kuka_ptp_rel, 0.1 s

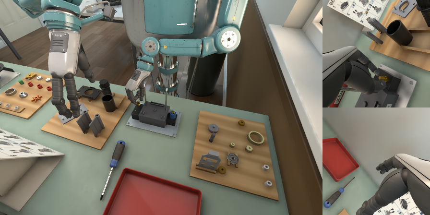R joints 61 42 -57 107 40 -84 53, 531 -199 305, 0 0 -100, 100 0 0, 96, tips 15 -12 123, 21 106 124, 4 106 125. L joints 33 -1 -85 88 -3 -72 49, 322 -121 78, 9 12 -99, -78 62 0, 6, tips 15 -31 124, 16 -63 125, 6 -43 74. Torso joints 429. Base. Camera 801 0 567, -67 -3 -74, -5 100 1

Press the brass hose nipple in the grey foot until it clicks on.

L: PTP_REL {A1 0.57, A2 0.11, A3 1.12, A4 1.35, A5 1.53, A6 -0.60, A7 -0.67}
L: GRIP(16.5)
L: SET_thumb({thumb_x 0.1, thumb_y 1.9, thumb_z 0.0})
L: SET_index({index_x 0.0, index_y -2.0, index_z 0.0})
